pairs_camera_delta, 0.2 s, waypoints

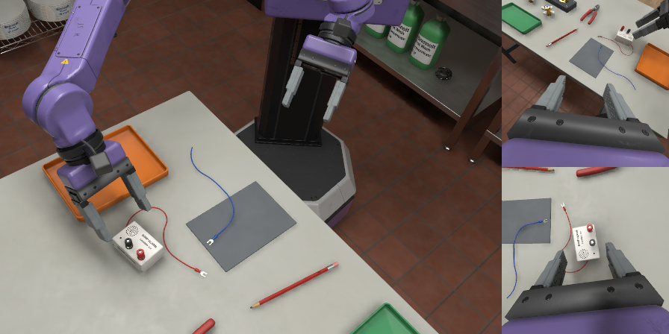R -209 83 797, 33 82 46, -66 55 -51, 71. L 104 -109 893, -38 93 1, -91 -37 21, 69. Camera 758, 7 -63 -78

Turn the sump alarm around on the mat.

R: position x=-3 y=-2 z=+1 rotation rx=-0.1 ry=+0.2 rz=-0.1 | L: position x=-3 y=-2 z=+1 rotation rx=-0.1 ry=+0.2 rz=-0.1
